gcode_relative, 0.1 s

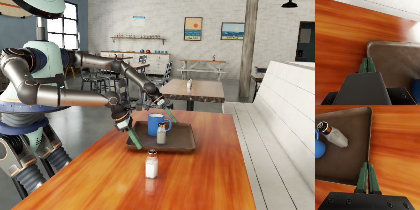R 603 -218 32, 44 27 -86, 14 -96 -24, 4. L 696 208 35, 66 -8 -74, 15 -96 23, 3. Camera 882 -1326 439, -18 96 -20, 98 19 3

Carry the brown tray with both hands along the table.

T1 G91 G1 X-0.2 Y1.0 Z7.8 A0.0 B0.0 C0.0 S0.0
T2 G91 G1 X-0.2 Y1.0 Z8.1 A0.0 B0.0 C0.0 S0.0
